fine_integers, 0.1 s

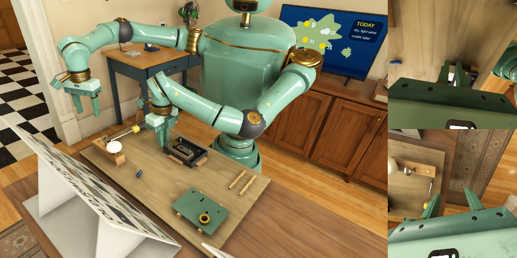R 598 -304 128, 0 0 -100, 41 -91 0, 58. L 475 -57 50, 1 0 -100, -100 0 -1, 15. Base. Camera 938 426 551, -66 -50 -56, -62 78 4
59816,-30389,12795,-30698,-6554,-43,5825,47515,-5734,5007,-22145,22191,-56,1538,0,0,0

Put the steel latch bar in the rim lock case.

59805,-30380,12802,-30700,-6554,-47,5825,47547,-5639,4722,-22209,22160,8,6,-16,-4,0
